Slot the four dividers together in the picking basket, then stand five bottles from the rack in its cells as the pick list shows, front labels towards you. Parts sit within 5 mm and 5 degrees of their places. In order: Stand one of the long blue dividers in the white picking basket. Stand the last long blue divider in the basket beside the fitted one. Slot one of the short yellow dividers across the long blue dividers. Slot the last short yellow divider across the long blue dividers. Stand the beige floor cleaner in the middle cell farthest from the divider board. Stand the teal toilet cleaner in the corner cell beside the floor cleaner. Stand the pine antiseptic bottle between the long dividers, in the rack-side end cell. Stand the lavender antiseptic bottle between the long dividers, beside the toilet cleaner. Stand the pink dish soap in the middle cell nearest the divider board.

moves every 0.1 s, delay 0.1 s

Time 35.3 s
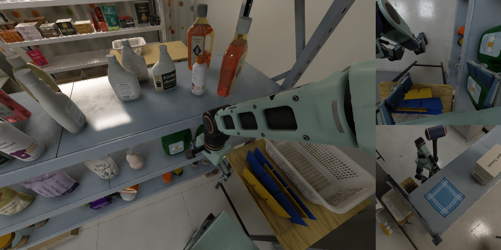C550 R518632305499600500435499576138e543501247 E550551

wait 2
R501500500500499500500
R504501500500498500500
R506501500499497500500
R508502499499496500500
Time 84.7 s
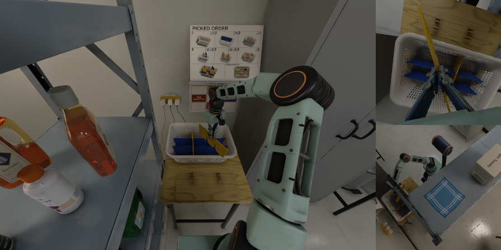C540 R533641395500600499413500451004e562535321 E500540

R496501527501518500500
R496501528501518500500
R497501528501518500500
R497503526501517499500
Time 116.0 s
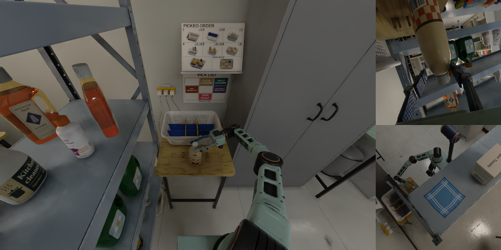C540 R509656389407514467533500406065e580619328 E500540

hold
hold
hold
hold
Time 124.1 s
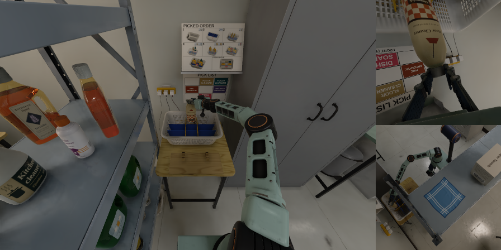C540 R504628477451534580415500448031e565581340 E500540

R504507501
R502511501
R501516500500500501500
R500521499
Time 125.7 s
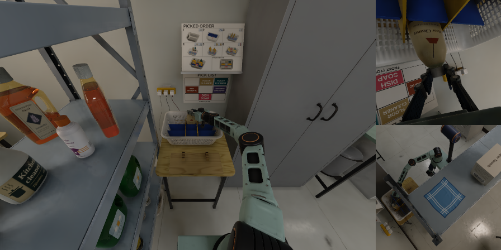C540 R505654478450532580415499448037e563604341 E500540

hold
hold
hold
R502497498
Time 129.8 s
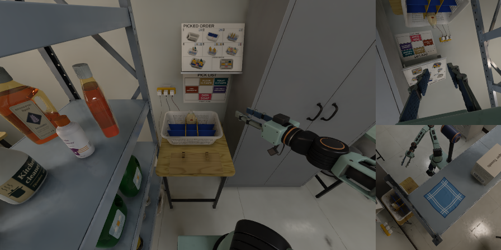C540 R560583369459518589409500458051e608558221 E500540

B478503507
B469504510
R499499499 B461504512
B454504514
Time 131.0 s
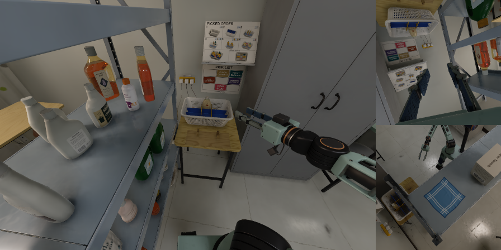C540 R560583369459518589409500458051e608558218 E500540

B436506521
B440505519
B446505517
B452505515
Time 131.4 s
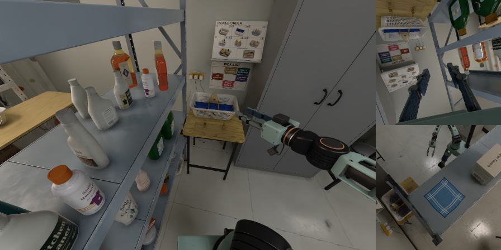C540 R560582369459518589409500458051e608558221 E500540

B460504513
B467503511
B475502508
B484502505
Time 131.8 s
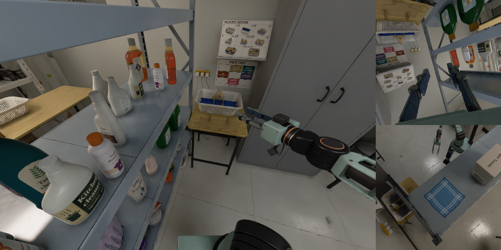C540 R560583369459518589409500458051e608558220 E500540

B493501503
B494503507
B484508518
B471514533
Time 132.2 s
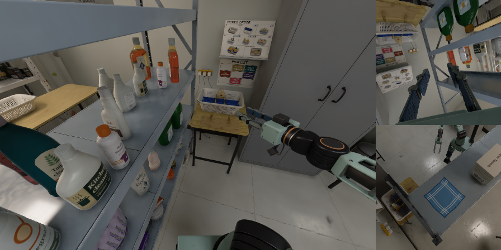C540 R560583368459518589409500458051e607558219 E500540

B459518545
B450521555
B445523560
B444523562
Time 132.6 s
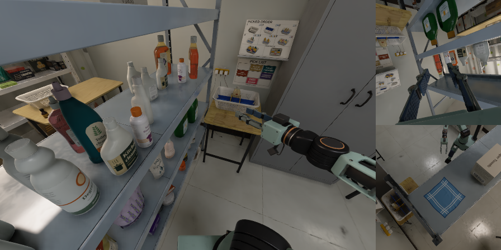C540 R560583369459518589409500458051e608558220 E500540

B446523561
R501500500 B452521555
B461517545
B472512532
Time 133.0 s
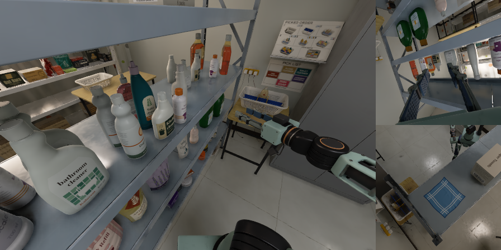C540 R560582369459518589409500458051e608558220 E500540

B483507519
hold
hold
hold
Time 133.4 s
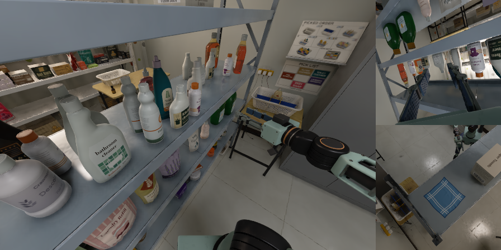C540 R560583369459518589409500458051e608558221 E500540

hold
hold
hold
R496497500500499500507
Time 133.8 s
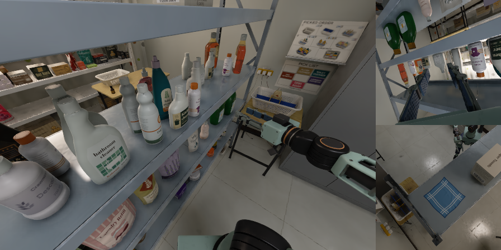C540 R560583369459518589409500458051e608558221 E500540

R490492500500497500500
R481485500500495500500
R473479500501494501500
R465473500501491501500
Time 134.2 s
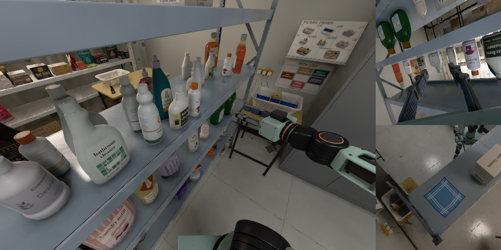C540 R552577369453517586412500452058e607554223 E500540

R460469500501490501500
R458467500502489501500
R458467500502489501500
R459468500502489501500
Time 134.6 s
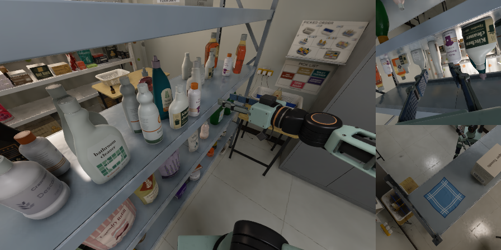C540 R534563369440516578421500439058e606547231 E500540

R458468501502489502500
R459469502503489503500
R459469502503489503500e504495532
R458471503503489503500e501493535
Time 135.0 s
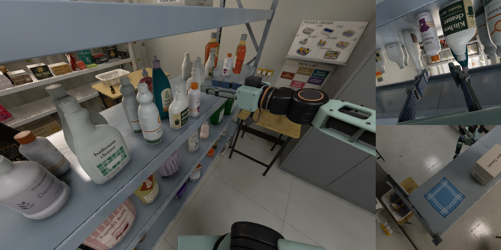C540 R518551369429512569430500428058e606543240 E500540

R456474504502489503500
R455479506501489502500
R453485507500489500500
R454491507500489498500
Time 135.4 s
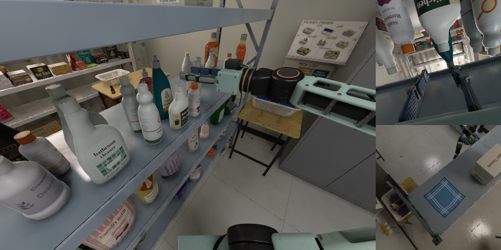C540 R498540371418509556444500417058e605538256 E500540

R456494507499490498500
R467497506499493499500
R479499504500496499500
R491499502
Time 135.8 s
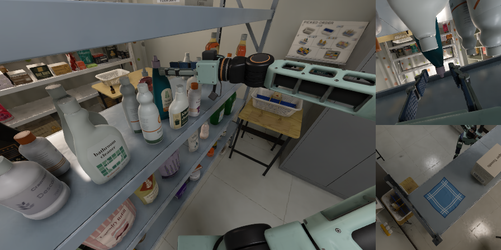C540 R481538374411512545455500411058e599533273 E500540

R498499500500500500500
hold
hold
hold
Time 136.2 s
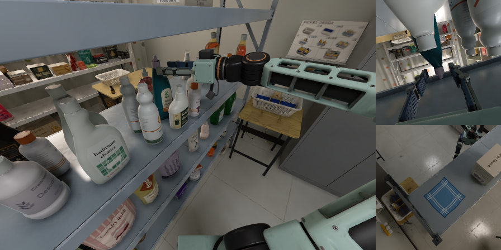C540 R480538374411513544455500410058e598532275 E500540

hold
R500500501
R501500502
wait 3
R497500501
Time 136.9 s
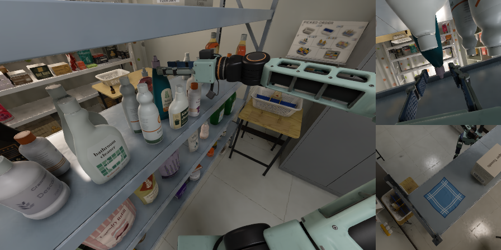C540 R480538375411513544456500410058e598533275 E500540

R494499503
R488499506
R483499509
R479499510
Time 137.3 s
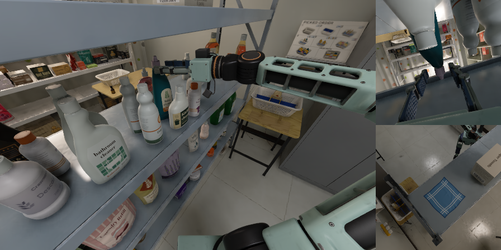C540 R476537377411513544456500410058e596532278 E500540

R480499510
R486501507500500500500
R493503503
R498503501500500500500
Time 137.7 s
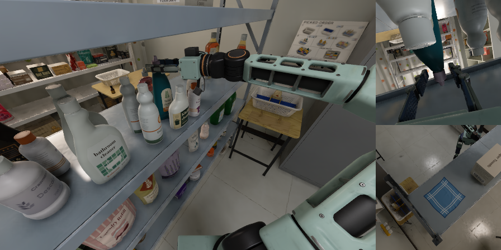C540 R469537380411513544456500410058e592530285 E500540

hold
hold
R500500500500500500460
R500500500500500500460
R500500500500500500460
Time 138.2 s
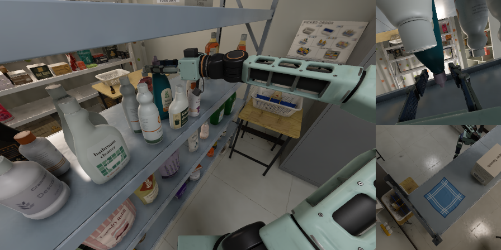C540 R469538381411513544456500410058e592531286 E500540

R500500500500500500460
R500500500500500500462
hold
hold
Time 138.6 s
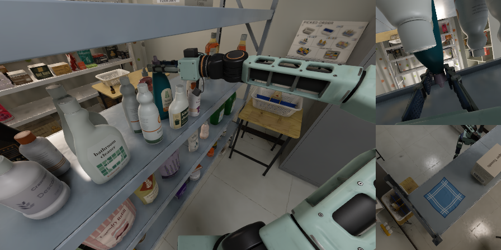C540 R469538380411513544456500410033e592531286 E500540

hold
R501497500
R501494501e496494496
R502490504
R503488509
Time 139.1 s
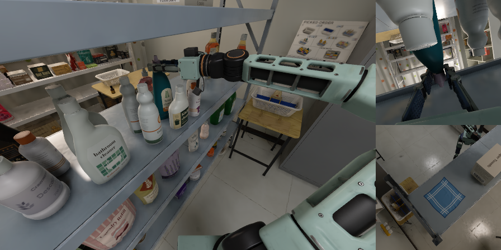C540 R469537381411513544456500410032e591530285 E500540

R507490522
R510494532
R512497539
R512498540
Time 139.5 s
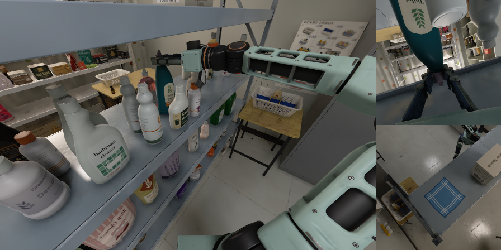C540 R472534389411513543456500410028e588529289 E500540

R511498541
R508498541
R505499541
R504499541500502500500
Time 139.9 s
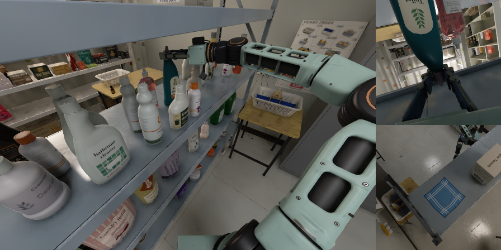C540 R476534408410513543457500410028e583532302 E500540

R505499541
R508498540
R514499537500503500500
R522499534
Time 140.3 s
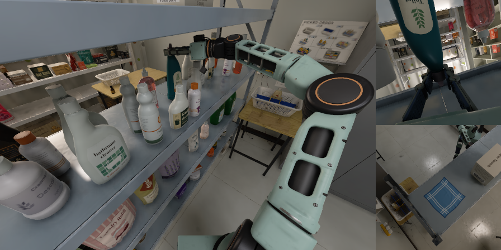C540 R478534426411513543456500410028e575537315 E500540

R528497529501503501500
R532498528501503500500
R533498524500503500500
R533498519
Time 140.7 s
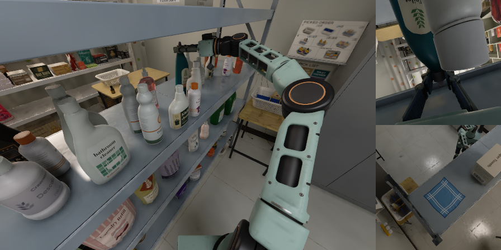C540 R491534441413513547453500412028e569544324 E500540

R535498508501502501500
R537498497
R539497488500502500500
R540497484
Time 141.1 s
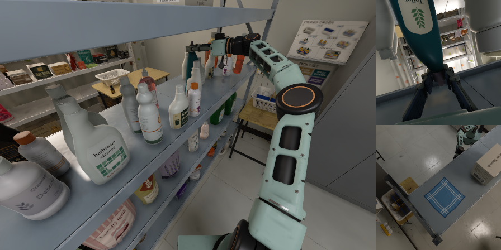C540 R505534444414512549451500413028e571547324 E500540

R540498482
R540498482501500500500
R539498482
R539497482500501500500
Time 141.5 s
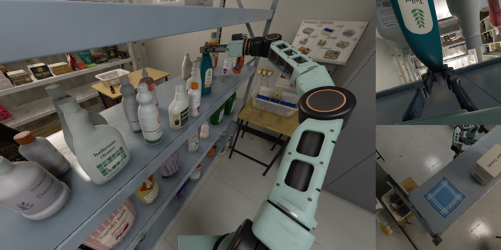C540 R522534437414513550449499414028e581545316 E500540

R538498483
R539498483
R540499483501501500500
R539499483
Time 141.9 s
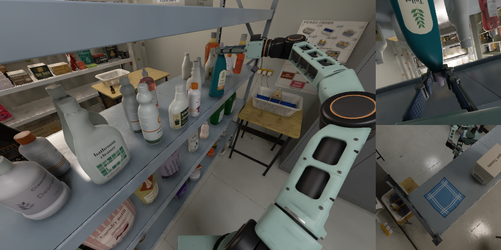C540 R542533429415513551448499415028e591545307 E500540

R538498482500501500500
R536499481
R529499474501504500500
R519500467501508500500
